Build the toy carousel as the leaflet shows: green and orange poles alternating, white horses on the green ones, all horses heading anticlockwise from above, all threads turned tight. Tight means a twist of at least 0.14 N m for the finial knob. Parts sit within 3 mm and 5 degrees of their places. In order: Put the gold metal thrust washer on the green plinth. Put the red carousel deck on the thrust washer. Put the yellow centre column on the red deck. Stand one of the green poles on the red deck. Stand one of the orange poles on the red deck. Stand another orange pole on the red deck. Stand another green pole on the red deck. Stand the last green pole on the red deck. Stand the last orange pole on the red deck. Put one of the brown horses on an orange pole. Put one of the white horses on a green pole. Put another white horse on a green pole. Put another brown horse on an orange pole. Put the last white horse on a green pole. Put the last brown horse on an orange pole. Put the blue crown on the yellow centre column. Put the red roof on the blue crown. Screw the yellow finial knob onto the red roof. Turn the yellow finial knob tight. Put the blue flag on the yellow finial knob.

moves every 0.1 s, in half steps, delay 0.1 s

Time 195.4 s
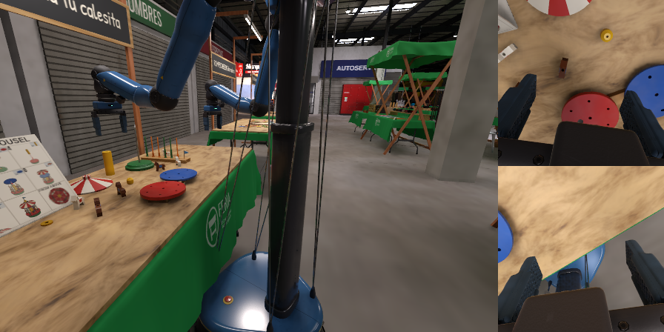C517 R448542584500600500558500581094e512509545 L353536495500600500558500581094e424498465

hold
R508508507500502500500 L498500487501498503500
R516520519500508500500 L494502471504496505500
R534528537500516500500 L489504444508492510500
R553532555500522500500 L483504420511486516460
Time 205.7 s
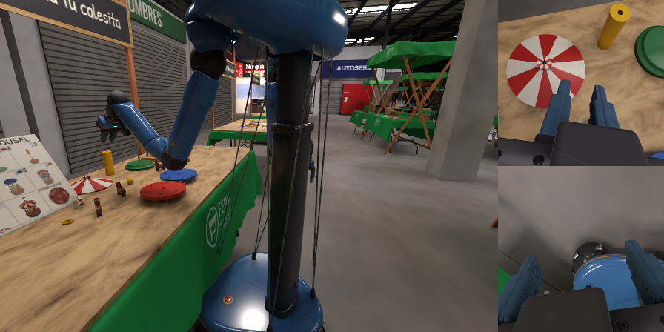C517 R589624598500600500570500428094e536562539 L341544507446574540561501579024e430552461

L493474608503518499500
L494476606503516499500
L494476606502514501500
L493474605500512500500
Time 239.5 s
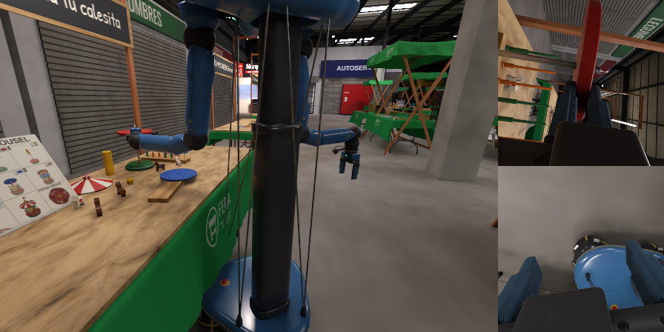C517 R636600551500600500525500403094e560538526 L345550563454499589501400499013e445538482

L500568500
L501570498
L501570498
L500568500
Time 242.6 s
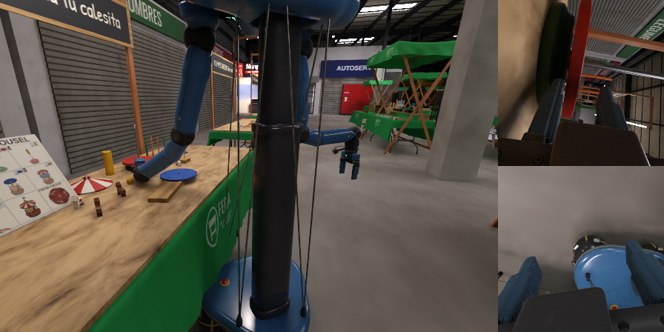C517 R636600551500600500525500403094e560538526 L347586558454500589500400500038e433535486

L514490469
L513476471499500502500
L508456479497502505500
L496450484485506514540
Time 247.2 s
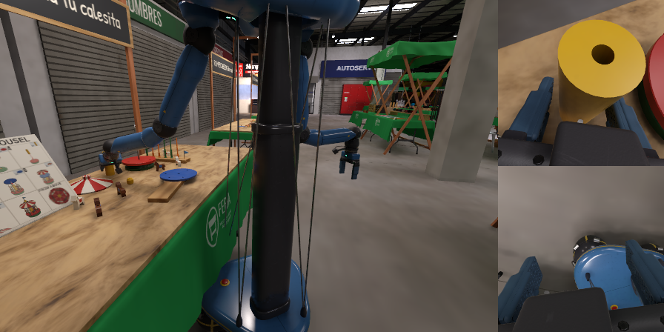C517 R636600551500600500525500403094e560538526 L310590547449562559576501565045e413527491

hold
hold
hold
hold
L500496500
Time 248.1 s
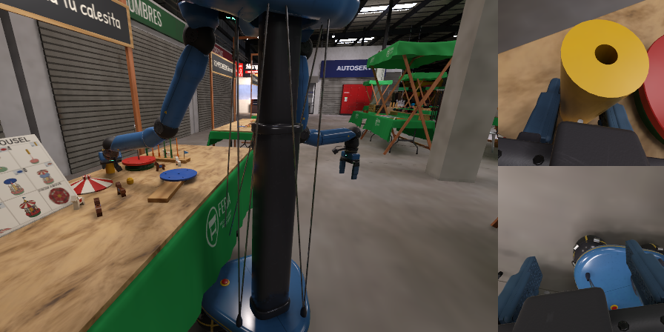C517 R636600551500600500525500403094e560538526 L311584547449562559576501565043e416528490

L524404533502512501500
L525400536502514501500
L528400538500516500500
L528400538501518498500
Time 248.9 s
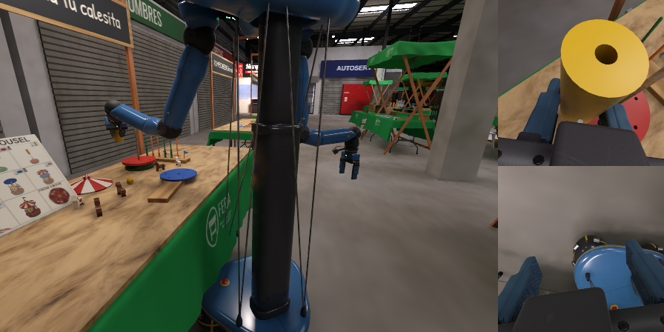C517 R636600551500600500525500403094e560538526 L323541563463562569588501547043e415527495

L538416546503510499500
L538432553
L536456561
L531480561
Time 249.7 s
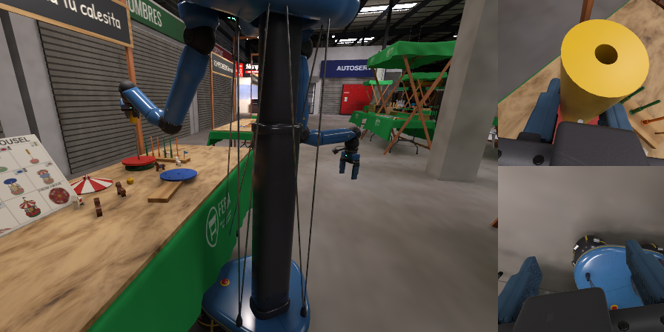C517 R636600551500600500525500403094e560538526 L335525582467562572591500542043e415525503

hold
hold
hold
hold
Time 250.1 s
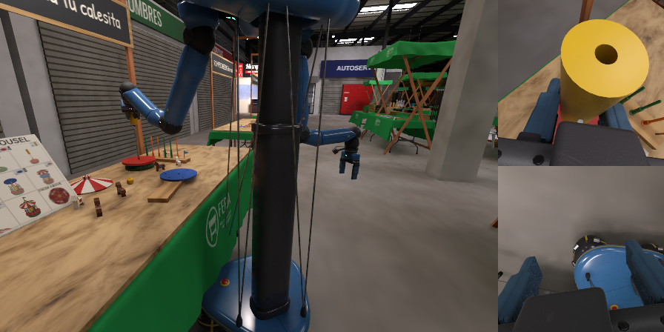C517 R636600551500600500525500403094e560538526 L335526582467561572591500542043e415525503

L499504497499500502500
L499512497
L500516500
L500516500
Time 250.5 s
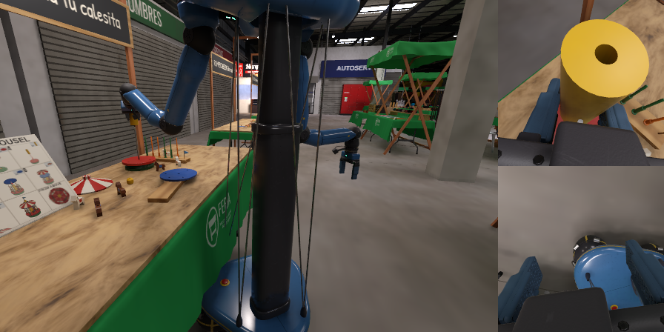C517 R636600551500600500525500403094e560538526 L335528582467562572591501542043e416526502

L500518500
L500522500
L501534498
L501550498
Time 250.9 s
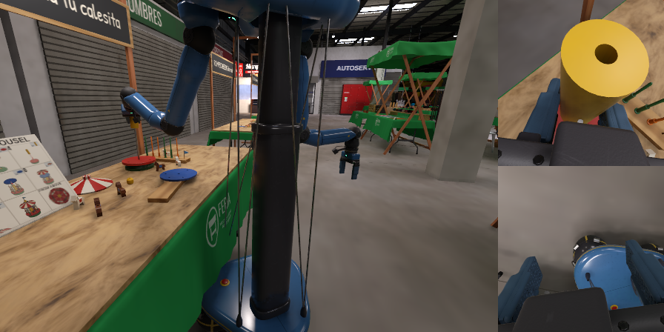C517 R636600551500600500525500403094e560538526 L335534582467562571591501541043e418527501

L500562500
L500566500
L501568498
L501570498
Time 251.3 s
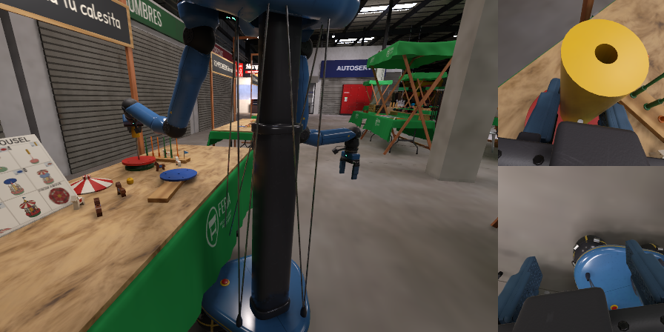C517 R636600551500600500525500403094e560538526 L335549582467562572591501541043e421529499

L501568498
L501568498
L501568498
L500568500
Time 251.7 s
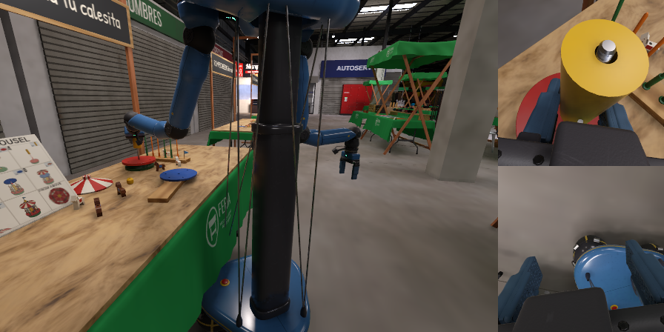C517 R636600551500600500525500403094e560538526 L335564582467562572591500541043e423530498

L500564500
L501556498
L501540498
L501526498
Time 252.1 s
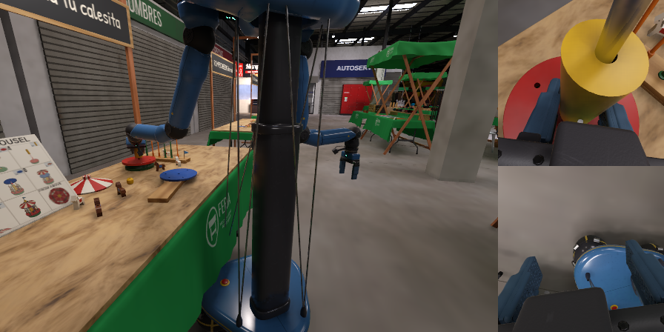C517 R636600551500600500525500403094e560538526 L335576582467562572591501542043e422530499

L501512498
hold
hold
L500500500500500500513
hold
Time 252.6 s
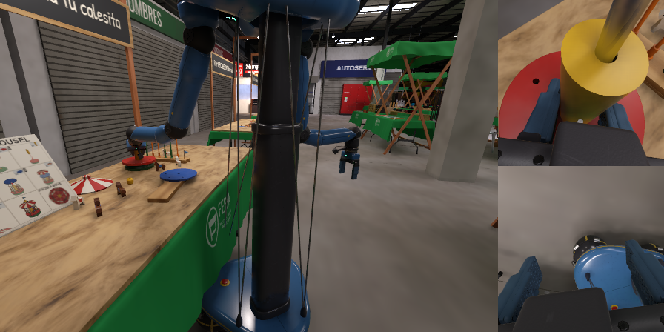C517 R636600551500600500525500403094e560538526 L335578582467561572591501542043e422529499

hold
hold
hold
hold
L504496489
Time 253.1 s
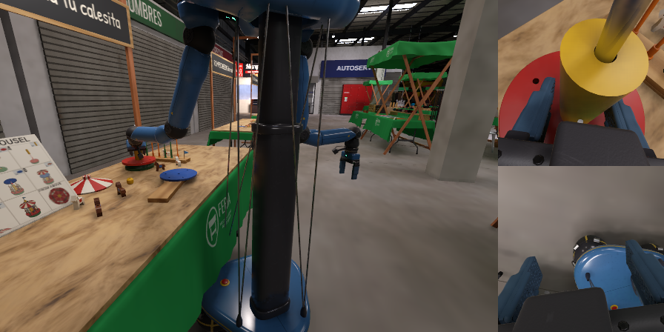C517 R636600551500600500525500403094e560538526 L335578582467561572591501542056e422529499

L512490472
L522484452498500499500
L526478438
L522464429497498498474
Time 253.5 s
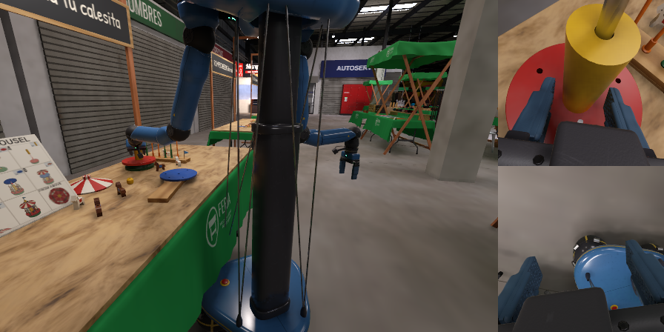C517 R636600551500600500525500403094e560538526 L338576574467562571591501542056e429533493

L514444427491494495500
L500428426489490491500
L489422426487488490500
L482422426486488489500
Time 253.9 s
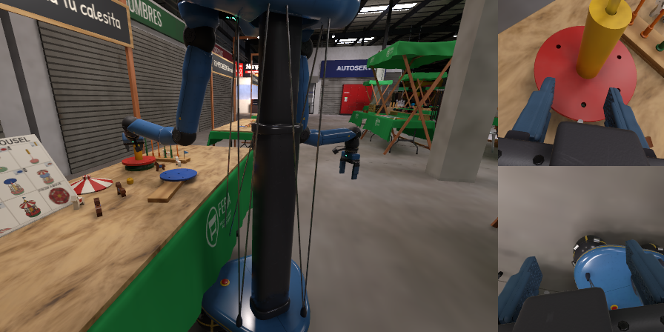C517 R636600551500600500525500403094e560538526 L341565560466567566589500546052e433535488

L480428429486490489500
L481440439489492491500
L486456454492494493500
L490474473496496495500
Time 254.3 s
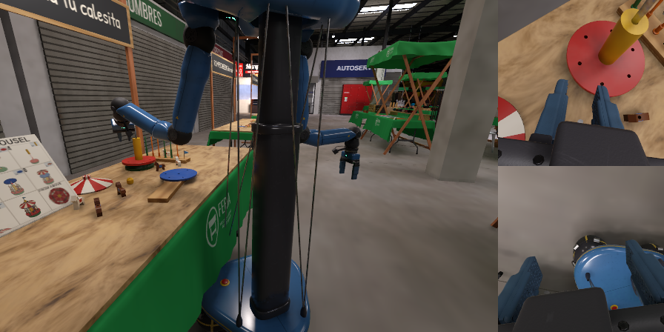C517 R636600551500600500525500403094e560538526 L337548543467576556585498553030e427533487

L496488491497498498500
hold
hold
hold
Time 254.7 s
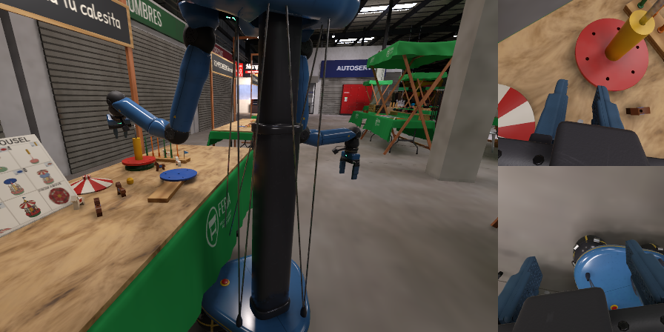C517 R636600551500600500525500403094e560538526 L336546541467577554584498554030e426533488

B502498496
B506494483
B513488466
B518482451
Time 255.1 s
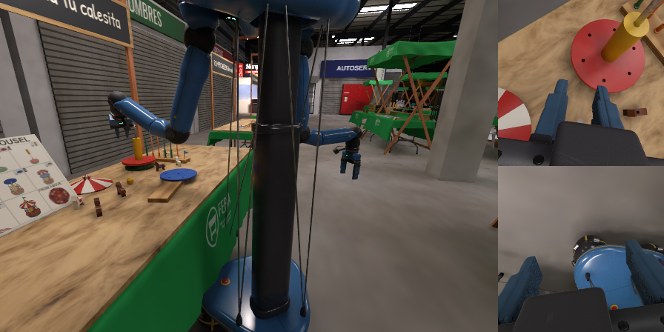C517 R639600548501600500521500402094e564538527 L339546549469577556586497551030e427533496

B522478442
B523476438
B522477440
B519481446
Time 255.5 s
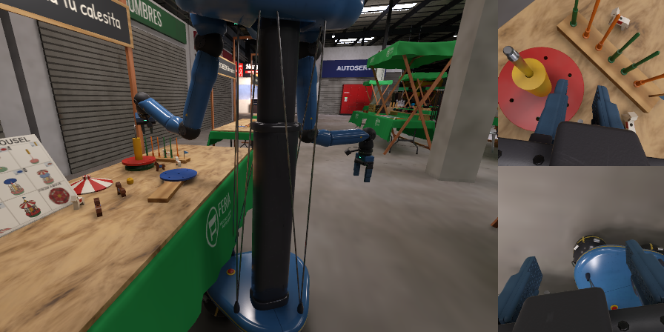C517 R655601538500600500504500400094e577538530 L359546593480577560594498535030e437533524

B514486460
B508492477
B504498489
B508504484
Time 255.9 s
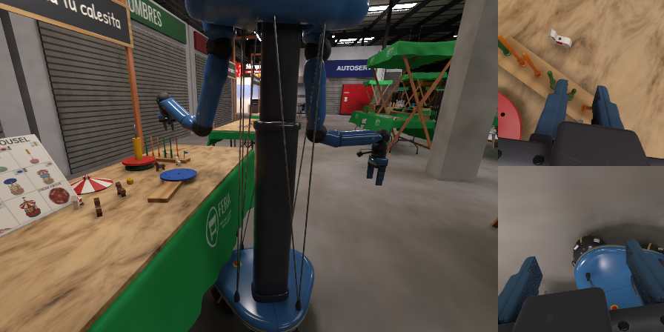C517 R663601531500600500494500400094e582538530 L374546615485577562597498526030e442533536

B517507468
B526509453
B531511443
B534512438
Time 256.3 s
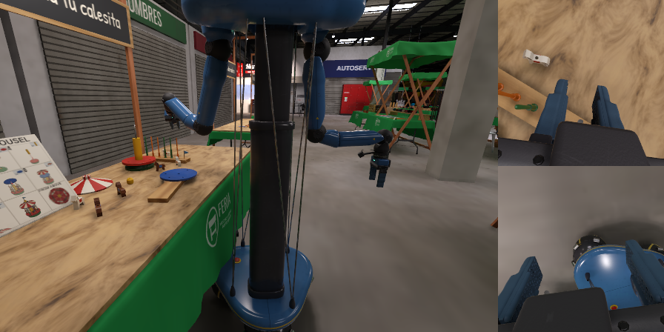C517 R660600522500600500482500402094e580538531 L383546638493577564599497514030e442533556

B533511439
B529510446
B522508458
B514505473
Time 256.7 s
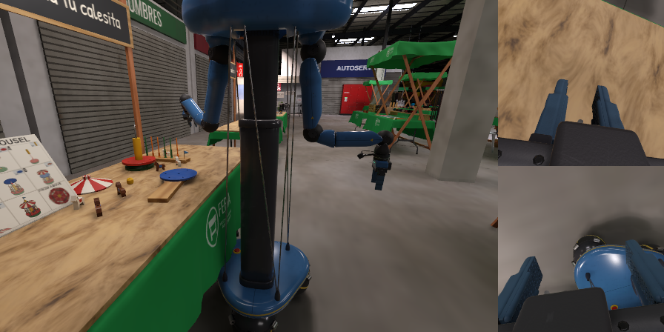C517 R656600513500600500467500406094e579538534 L401547672503577563600497498030e446533577

hold
hold
hold
hold
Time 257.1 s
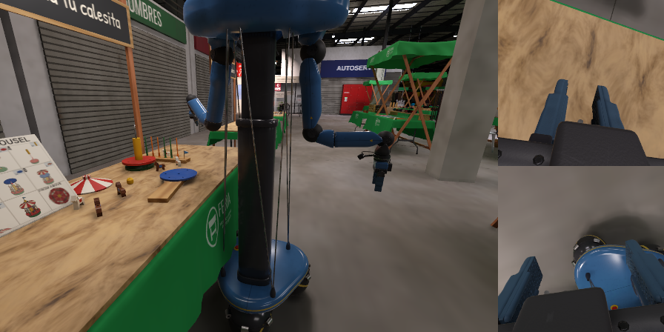C517 R655600509500600500462500407094e579538534 L408546680506577563600498494030e448533584

hold
hold
hold
hold
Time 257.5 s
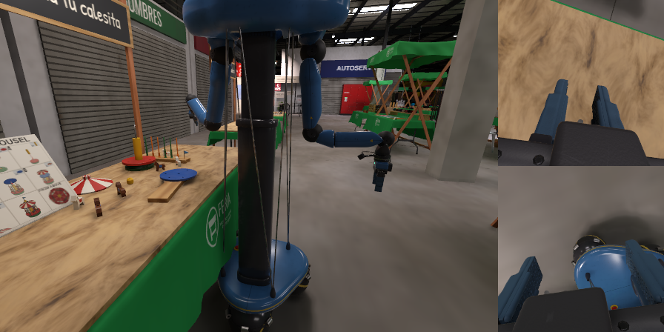C517 R655600510500600500462500407094e579538534 L408546680506577563600498494030e448533584

hold
L482498487498498499500
L460500474494494499500
L437504457488488500500
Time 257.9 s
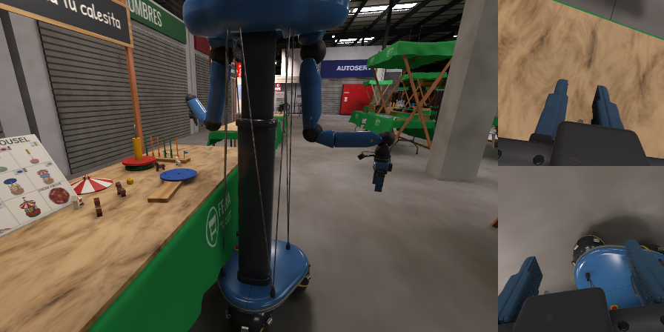C517 R655600509500600500462500407094e579538534 L406546679506578563600497494030e447533584

L417504443484482500500
L405504436480478498500
L401504431479476497500
L401506431474474496500
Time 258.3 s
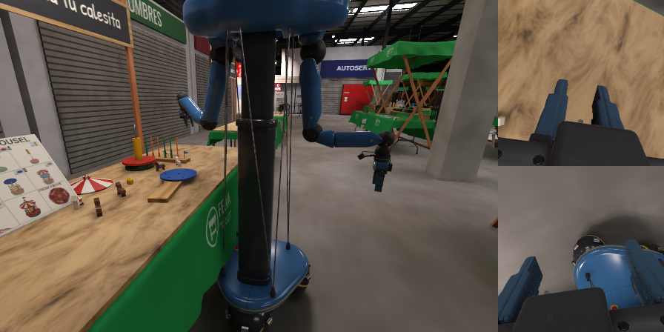C517 R655600510500600500462500407094e579538534 L387547665499585552599496510030e438530584

L403508432473472495500
L403508432471470494500
L403510432472468492500
L402510434472470492500
